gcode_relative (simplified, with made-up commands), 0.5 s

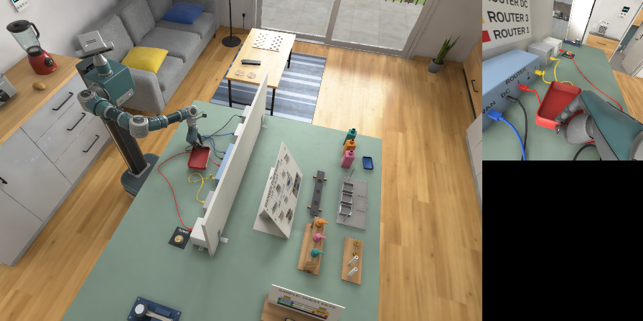R 621 62 926, 40 9 -91, 22 -98 0, 0, tips 15 38 124, 24 50 125, 9 51 125, -10 43 55, -22 42 51. Base. Camera 1423 -774 2289, -31 51 -80, 86 52 -1

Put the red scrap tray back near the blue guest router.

G91 G1 X2.5 Y-11.7 Z-27.2 A0.0 B0.2 C-4.1 S0.0
